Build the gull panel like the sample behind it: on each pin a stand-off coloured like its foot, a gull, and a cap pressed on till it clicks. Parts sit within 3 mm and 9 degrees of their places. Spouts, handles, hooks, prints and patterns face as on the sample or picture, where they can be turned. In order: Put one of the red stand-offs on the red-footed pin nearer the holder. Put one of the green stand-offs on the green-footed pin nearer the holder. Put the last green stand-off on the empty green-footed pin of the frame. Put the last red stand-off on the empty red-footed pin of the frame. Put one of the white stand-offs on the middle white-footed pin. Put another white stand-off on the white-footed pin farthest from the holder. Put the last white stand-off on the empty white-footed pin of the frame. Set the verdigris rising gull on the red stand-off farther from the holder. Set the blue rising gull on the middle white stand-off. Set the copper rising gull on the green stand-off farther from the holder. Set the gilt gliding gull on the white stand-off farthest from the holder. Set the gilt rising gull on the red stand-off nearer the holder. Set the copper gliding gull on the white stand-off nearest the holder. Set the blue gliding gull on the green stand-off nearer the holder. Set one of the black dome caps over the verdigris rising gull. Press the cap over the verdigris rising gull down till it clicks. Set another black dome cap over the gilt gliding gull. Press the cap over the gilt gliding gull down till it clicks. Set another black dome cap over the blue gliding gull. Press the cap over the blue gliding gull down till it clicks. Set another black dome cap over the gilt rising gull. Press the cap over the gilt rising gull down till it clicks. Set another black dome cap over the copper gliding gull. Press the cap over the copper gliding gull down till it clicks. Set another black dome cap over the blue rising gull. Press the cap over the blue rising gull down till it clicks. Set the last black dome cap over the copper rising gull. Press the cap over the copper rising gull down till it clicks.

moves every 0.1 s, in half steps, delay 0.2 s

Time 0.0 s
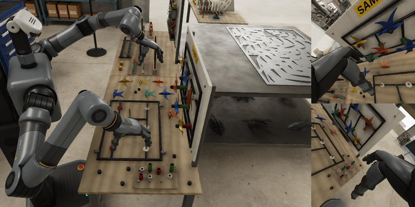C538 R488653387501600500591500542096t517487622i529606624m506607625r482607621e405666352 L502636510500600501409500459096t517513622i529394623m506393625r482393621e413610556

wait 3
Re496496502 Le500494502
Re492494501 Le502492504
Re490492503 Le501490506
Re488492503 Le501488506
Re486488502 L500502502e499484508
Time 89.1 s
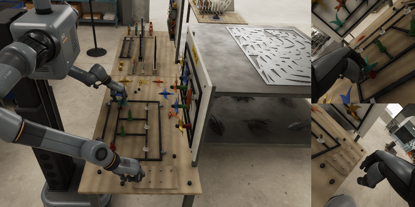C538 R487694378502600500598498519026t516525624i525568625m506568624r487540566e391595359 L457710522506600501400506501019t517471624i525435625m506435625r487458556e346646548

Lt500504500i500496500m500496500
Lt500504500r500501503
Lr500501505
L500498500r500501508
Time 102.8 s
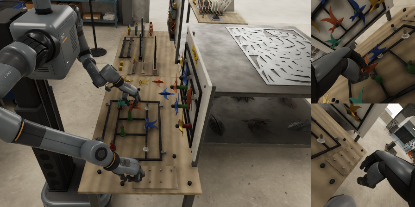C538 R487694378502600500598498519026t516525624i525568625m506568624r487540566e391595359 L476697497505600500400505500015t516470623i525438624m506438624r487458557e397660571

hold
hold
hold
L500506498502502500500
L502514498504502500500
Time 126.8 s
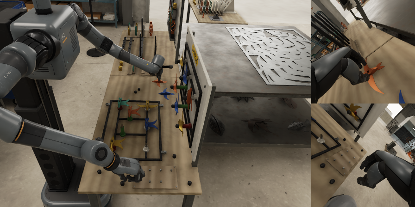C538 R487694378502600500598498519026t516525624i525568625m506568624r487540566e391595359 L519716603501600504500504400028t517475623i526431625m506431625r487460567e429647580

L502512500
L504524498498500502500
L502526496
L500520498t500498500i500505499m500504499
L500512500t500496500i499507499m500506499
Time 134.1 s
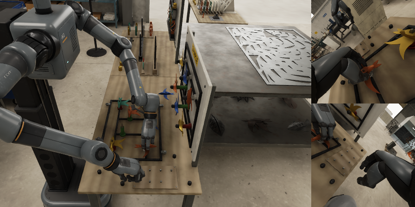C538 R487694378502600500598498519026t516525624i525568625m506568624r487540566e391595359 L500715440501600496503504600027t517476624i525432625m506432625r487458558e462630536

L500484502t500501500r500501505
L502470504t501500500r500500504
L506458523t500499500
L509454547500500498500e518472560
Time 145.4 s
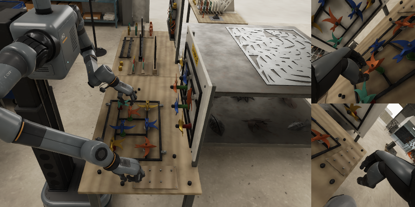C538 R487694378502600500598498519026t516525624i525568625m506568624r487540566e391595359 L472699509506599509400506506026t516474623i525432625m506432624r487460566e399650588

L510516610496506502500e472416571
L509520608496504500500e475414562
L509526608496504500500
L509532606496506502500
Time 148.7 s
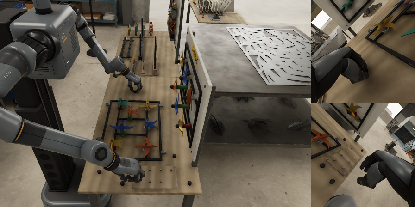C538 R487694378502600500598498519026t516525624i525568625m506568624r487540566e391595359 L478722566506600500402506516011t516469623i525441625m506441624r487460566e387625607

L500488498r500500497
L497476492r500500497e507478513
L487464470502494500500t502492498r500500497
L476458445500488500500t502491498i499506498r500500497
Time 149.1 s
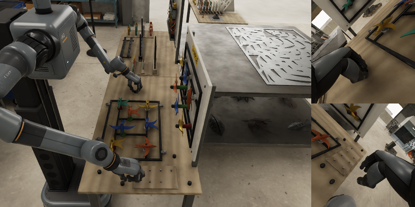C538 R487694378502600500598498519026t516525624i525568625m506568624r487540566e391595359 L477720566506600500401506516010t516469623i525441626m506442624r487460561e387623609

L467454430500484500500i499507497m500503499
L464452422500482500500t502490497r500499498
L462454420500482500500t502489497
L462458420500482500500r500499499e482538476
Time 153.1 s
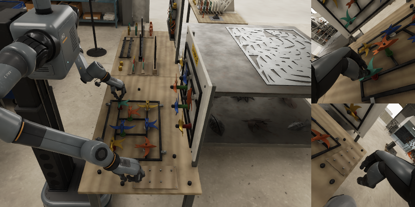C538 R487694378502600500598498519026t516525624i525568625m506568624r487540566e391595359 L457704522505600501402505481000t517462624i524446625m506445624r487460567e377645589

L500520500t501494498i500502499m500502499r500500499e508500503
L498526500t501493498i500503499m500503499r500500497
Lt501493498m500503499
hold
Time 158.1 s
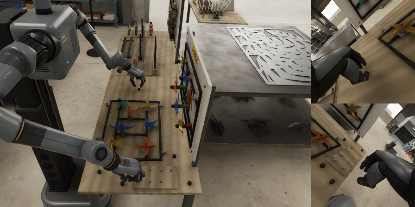C538 R487694378502600500598498519026t516525624i525568625m506568624r487540566e391595359 L483715574506600500400506499026t516474624i525432625m506432625r487460567e388621609

hold
hold
hold
hold
L500508498
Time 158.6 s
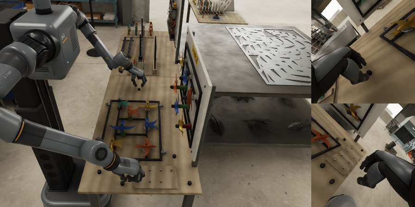C538 R487694378502600500598498519026t516525624i525568625m506568624r487540566e391595359 L483715575506600501400506499026t516474624i525432625m506432625r487460567e388621609

L498518498
L498524500
L500526500
L500520500
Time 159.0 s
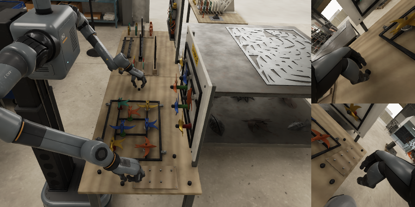C538 R487694378502600500598498519026t516525624i525568625m506568624r487540566e391595359 L483719575506600501400506499026t516474624i525432625m506432625r487460567e388624608

L500512500t500497500i500503500m500503500
L500506500t500494500i499505500m500505500
L500504500i499505500m500505500
Lt500495500i499506500m500505500
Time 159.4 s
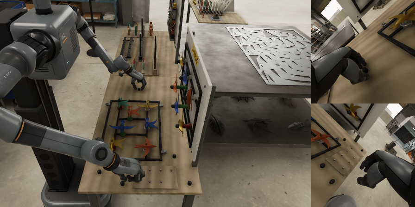C538 R487694378502600500598498519026t516525624i525568625m506568624r487540566e391595359 L483722575506600501400506499019t516471624i525435625m506436625r487460567e387627606

Lt501495500i499506500m500505500
Lt501495500i499506500m500505500
Lt500499500i500501500m500505500
Lt501496499i500503499m500501499
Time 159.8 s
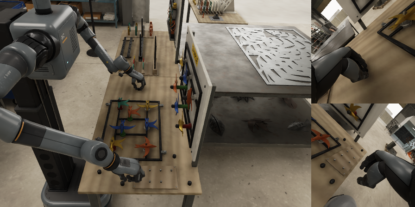C538 R487694378502600500598498519026t516525624i525568625m506568624r487540566e391595359 L483722575506600501400506499012t516469624i525440625m506440625r487460567e387627606

Lt501492497i500505498m500502498r500500499
Lt501488497i499507498m500503498r500500497
Lt501487496m500504498
Lr500500497
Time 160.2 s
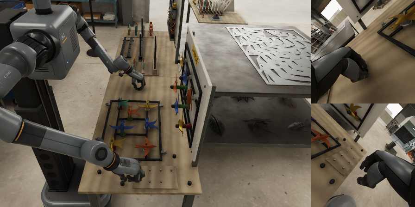C538 R487694378502600500598498519026t516525624i525568625m506568624r487540566e391595359 L483722575506600501400506499010t516467624i525440625m506441624r487460565e387627606

Lr500500497
L500498500t502489497i499507497r500500497
L502488498500502502500
L505474490m500505498r500500497
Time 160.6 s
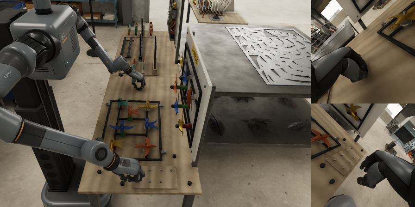C538 R487694378502600500598498519026t516525624i525568625m506568624r487540566e391595359 L483722575506600500400506499010t516467624i525440625m506441624r487460561e387627606

L512464463500508500500
L519460436500512500500
L525458416500516500500r500499498e544494505
L528460408500518500500e550502501
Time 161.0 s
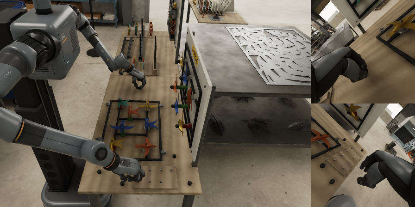C538 R487694378502600500598498519026t516525624i525568625m506568624r487540566e391595359 L486714565506600500400506506010t516467624i525440625m506441624r487460559e391624608

L530464407500518500500e551512495
L530466405500518500500r500499499
L531474403500518500500
L529482402500520502500
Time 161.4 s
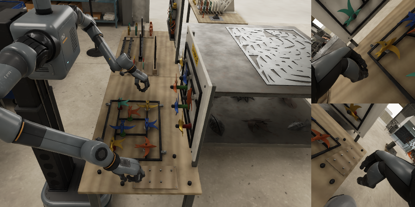C538 R487694378502600500598498519026t516525624i525568625m506568624r487540566e391595359 L491707547506600500402506517010t516467624i525440625m506441624r487459557e402626607

L528494406500518502500
L527502416500516500500
L519506438498512500500
L510504463498508500500e524512484
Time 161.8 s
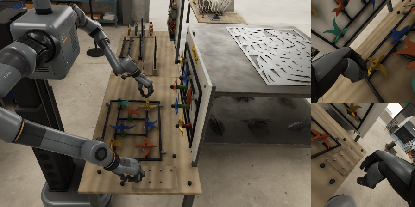C538 R487694378502600500598498519026t516525624i525568625m506568624r487540566e391595359 L498706526505600500405505532010t516467624i525440625m506441624r487458557e414635600

L504502484e513502493
Le504500498
hold
hold
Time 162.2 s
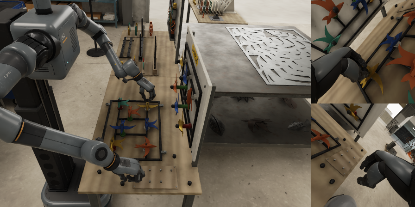C538 R487694378502600500598498519026t516525624i525568625m506568624r487540566e391595359 L499706522505600499406505534010t516467624i525440625m506441624r487458557e417636598

hold
L498508502
L498514502498500500500
L500516502
L500514500t501491498i500505499m500503499r500499500
L500514500t500497500i500502500m500501500
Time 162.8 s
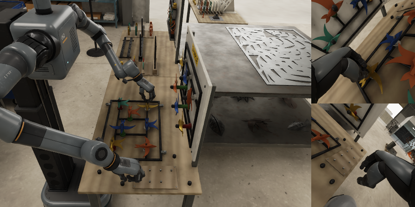C538 R487694378502600500598498519026t516525624i525568625m506568624r487540566e391595359 L499708523505600498406505534010t516467624i525440625m506441624r487458557e416637598

L500514500t500501500i500499500m500499500r500501500
Lt500501500m500499500r500501500
L500506500t500502499i500498499m500498499
Lt500502500i500498500m500498500
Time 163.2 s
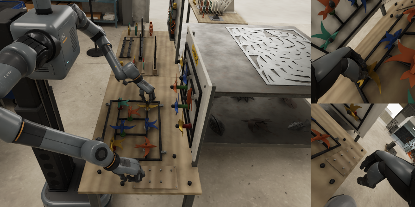C538 R487694378502600500598498519026t516525624i525568625m506568624r487540566e391595359 L499711523505600498406505534013t516469624i525439625m506440625r487458557e416638597

Lt500504500i500496500m500496500
Lt500503500
Lt500501500i500498500r500501505
L500496502m500499500r500502506
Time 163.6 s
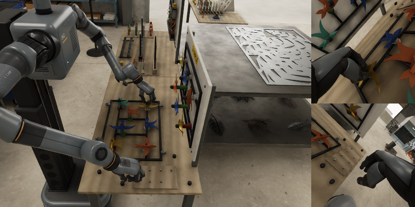C538 R487694378502600500598498519026t516525624i525568625m506568624r487540566e391595359 L499711523505600498406505534018t516471624i525436625m506437624r487458557e416639597

L500484502m500499500r500502506
L500474500t501496500i500503500m500502500r500500506
L500476498t501494500i499506500m500505500
L502486500502500498500t500494500
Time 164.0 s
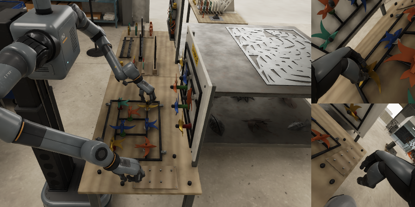C538 R487694378502600500598498519026t516525624i525568625m506568624r487540566e391595359 L499708523505600498406505534019t516471624i525435625m506436624r487461564e416637598

Lt500495500i499506500m500505500
Lt500495500i499506500m500505500
L500504498t500495500i499506500m500505500
L500510500t500495500i499506500m500505500
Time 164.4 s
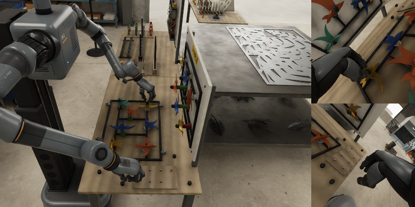C538 R487694378502600500598498519026t516525624i525568625m506568624r487540566e391595359 L499707523506600499406506534007t517465624i525441625m506441624r487460566e416637598

L498516500t500495500m500505500
L498520500t500496499i500503499m500502500
L498522502t501491497i500505498m500504498r500500498
L498528502t501489496i500506498m500505498r500500497
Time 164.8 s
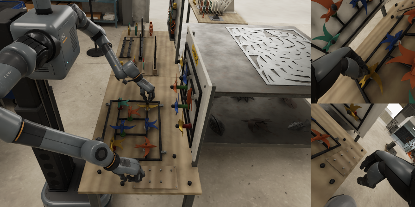C538 R487694378502600500598498519026t516525624i525568625m506568624r487540566e391594359 L499708522507600499406507534000t516460624i524448625m506447625r487460566e416638597

L498528502t502487496i499507498m500506498
L498524502t502488496i500506498r500500498
L498512502t501493498i500501499m500501499
L496500502t501503499i501494499m500494499r500500502
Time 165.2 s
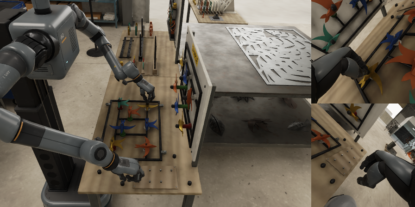C538 R487694378502600500598498519026t516525624i525568625m506568624r487540566e391595359 L499709522507600499406507534000t516460624i524449625m506447624r487460564e416638597

L498496502t501510500i501488500m500490500r500500504e504492504
L500494500t500512500m500490500e506492505
L500496500
L498502500t500504500i500497500
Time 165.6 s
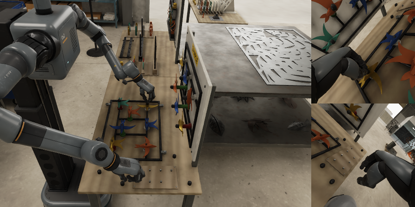C538 R487694378502600500598498519026t516525624i525568625m506568624r487540566e391595359 L499708522506600499406506534011t517467623i525439625m506438624r487460566e416637598

L500514500
L500524502t500496501i500504500m500502501
L498520502t500495500i500505500m500504500
L498510502t500495500i499506500m500504500
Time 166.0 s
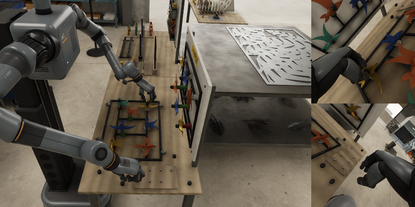C538 R487694378502600500598498519026t516525624i525568625m506568624r487540566e391594359 L499710523506600499406506534017t517470624i525437625m506436624r487460567e416638597

Lt500499500i500501500m500505500
Lm500505500
Lt500498499i500504499m500500499
Lt501494498i499507498m500501499r500500499
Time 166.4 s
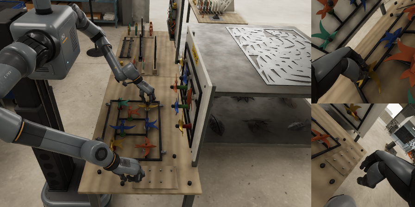C538 R487694378502600500598498519026t516525624i525568625m506568624r487540566e391595359 L499711523506600499406506534012t517468624i525438626m506441625r487460567e416639597

Lt501490497i499508498m500502498r500500497
Lt501488496i499509497m500504498
L500498502t501489497r500500497
L500496502r500500497
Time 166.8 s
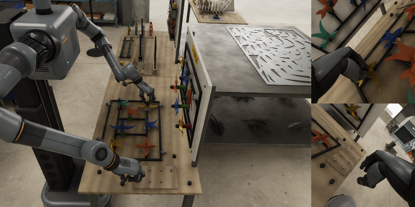C538 R487694378502600500598498519026t516525624i525568625m506568624r487540566e391595359 L499712523506600499406506534010t516466623i525439625m506441624r487460565e416639597

Lr500500497
Lr500500497
hold
Lr500500497
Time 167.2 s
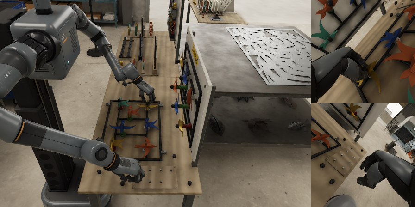C538 R487694378502600500598498519026t516525624i525568625m506568624r487540566e391595359 L499712523506600499406506534009t516466623i525439625m506441624r487460562e416639597

R498502502 Lt501492498i499507498m500503499r500500498
R493512507 L500500502t500497500i500502500m500501500r500500501
R486526517 Lt500501500i500499500m500499500
R474548531500500496500 L500500502t500501500i500499500m500498500
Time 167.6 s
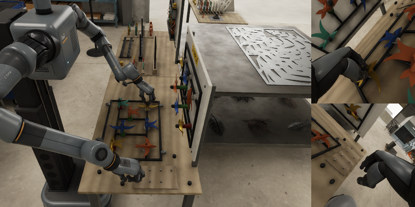C538 R487695378502600500598498519026t516525624i525568625m506568624r487540566e391596359 L499712523506600499406506534010t516466624i525438626m506441624r487460559e416639597

R463568544501500494500 Lt500502500i500498500m500498500
R459576546501500494500 Lt500503500i500498500m500497500
R465572543 L500498500t500506500i501494499m500494500r500500501
R477556530500500496500 L500484500t500506500i501494499r500500503
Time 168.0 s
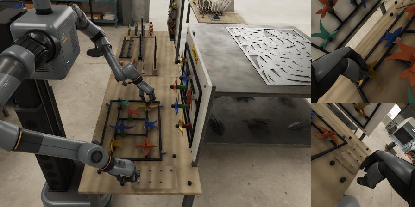C538 R480708386505600500598495519026t516525624i525568625m506568624r487540566e381614364 L499712523506600499406506534015t516468624i525435626m506438624r487460561e415639597

R486536517 L500468502i500497499m500496500r500500504
R493516507 L496452520500498500500r500500504
L489442545502496500500i500501500r500500503
L482450573502494502500
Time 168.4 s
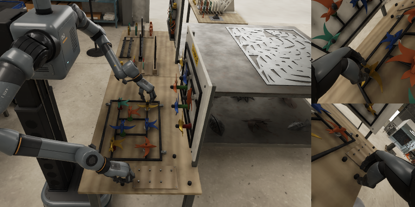C538 R477717391507600500598493519026t516525624i525568625m506568624r487540566e376624369 L498705525506600499406506533025t516474624i526431625m506433624r487460565e415635600

L476466594500492502500m500499500r500500501e462420550
L475482604500492502500
R500500500 L474490608500492502500
L475494606502492502500
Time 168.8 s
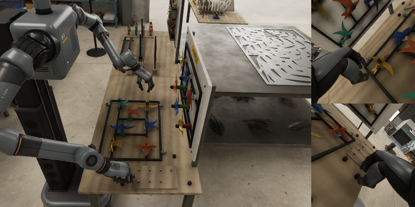C538 R477717391507600500598493519026t516525624i525568625m506568624r487540566e376624369 L494697543505600500404505528026t516474624i525431625m506432624r487460566e407619610

L475494606502492502500
L475492606502492504500
L475488606500492504500
L475486600500492502500
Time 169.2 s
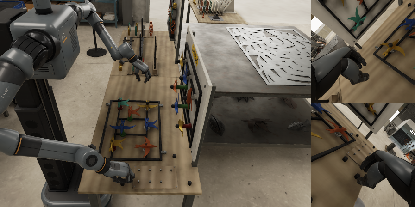C538 R477717391507600501598493519026t516525624i525568625m506568624r487540566e376624369 L487695569502600500402502522026t516474624i525431625m506432624r487460566e399603615

L476488592502492502500
L483490565502494502500
L490492539
L496496518500498500500
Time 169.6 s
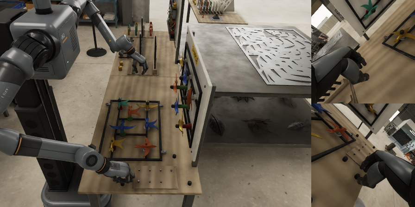C538 R476717391507600501598493519026t516525624i525568625m506568624r487540566e376624369 L483693586501600501401501517026t516474624i525432625m506432624r487460566e394590615

L499500506
hold
hold
R498508500502500502500
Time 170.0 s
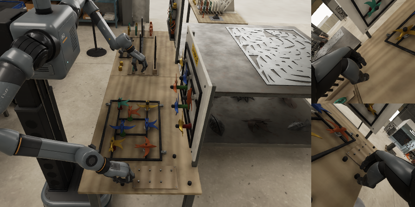C538 R477717391507600501598493519026t516525624i525568625m506568624r487540566e376624369 L483693587501600501401501516026t516474624i525432625m506432624r487460566e394588615

R498516500
R500522500502498502500
R498524502
R500516500500500500500
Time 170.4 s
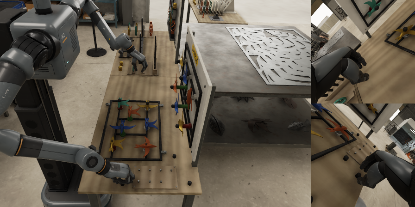C538 R476720391505600502598494520026t516525624i525568625m506568624r487540566e377624369 L483693587501600501401501516026t516474624i525432625m506432624r487460566e394588615

R498512500t500503500i500497500m500498500
Rt500505500i500495500m500495500
R500504500
Rt500505500i500495500m500495500
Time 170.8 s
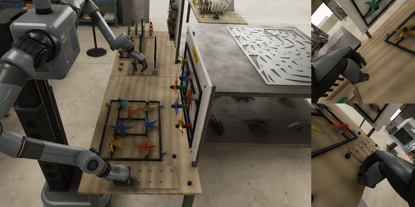C538 R476723391505600502598494520020t516528624i525565625m506565624r487540566e378626370 L483693587501600501401501516026t516474624i525432625m506432624r487460566e394588615

Rt500504500i500495500m500495500
Rt500505500i500495500m500495500
Rt501505500i499494500m500495500
Rt501500500i500500499m500495500
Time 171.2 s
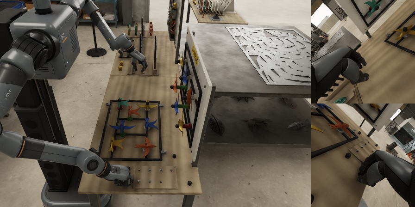C538 R476723391505600502598494520013t516531624i525560625m506559625r487540566e378626370 L483693587501600501401501516026t516474624i525432625m506432624r487460566e394588615

Rt501503499i500498499m500499500
Rt501508498i500496499m500499499
Rt501512497i499494499m500498498r500500497
Rt501514497i499493498m500496498
